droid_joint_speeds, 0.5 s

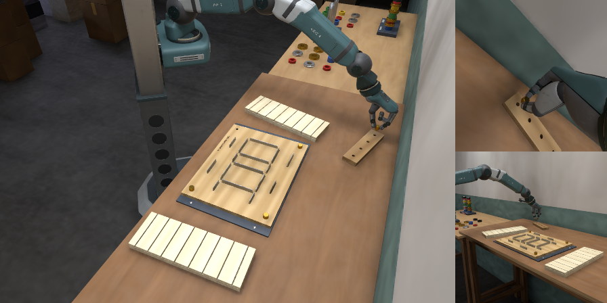R joints 41 70 52 21 0, 646 -497 62, 0 -1 -100, 75 -66 1, 3, tips 15 33 124, 17 58 125, 6 44 64. Torso joints 708. Base. Camera -76 -1279 769, 17 73 -66, 97 -23 0

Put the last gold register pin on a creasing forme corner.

[0.00, -0.06, 0.03, 0.03, 0.00, 1.00, 0.000, 0.000, 0.000, 0.000, 0.000, 0.000, 0.000, 0.000, 0.000, 0.000, 0.000, 0.000, 0.000]
